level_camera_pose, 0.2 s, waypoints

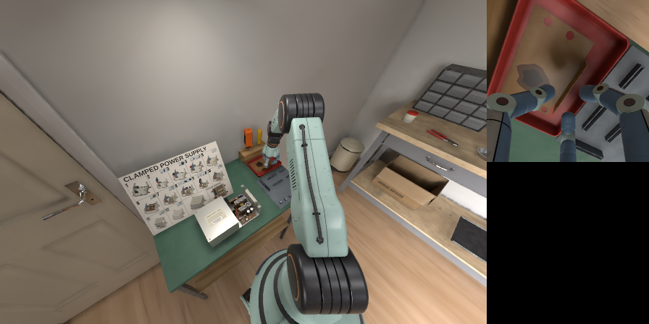R 150 712 660, -2 100 4, 57 5 -82, 33, tips 0 -25 147, 20 12 146, -20 12 146. Base. Camera 769, 0 73 68, 100 0 0
R537678415498600504557505418033t500500500i500500500m500500500 B500500500

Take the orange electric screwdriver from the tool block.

R537671416498600504573504432068t500484500i516509500m484508500
